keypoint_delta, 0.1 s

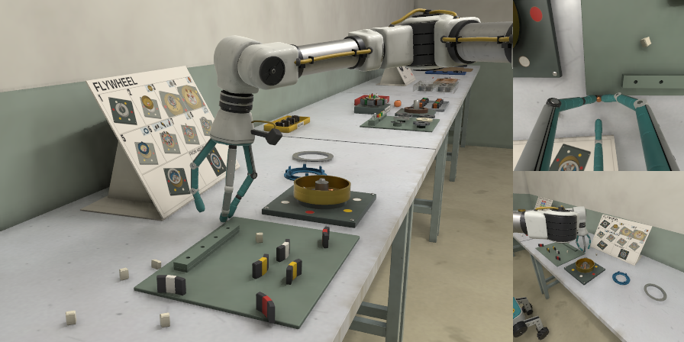R -64 342 953, -13 99 6, -80 -7 -59, 35, tips 0 -11 200, 11 7 200, -41 24 200. Base. Camera 356, 0 26 96, 100 0 0

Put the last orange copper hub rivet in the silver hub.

R499497500497501498505501503t500502499i498497499m500500500 B500500500
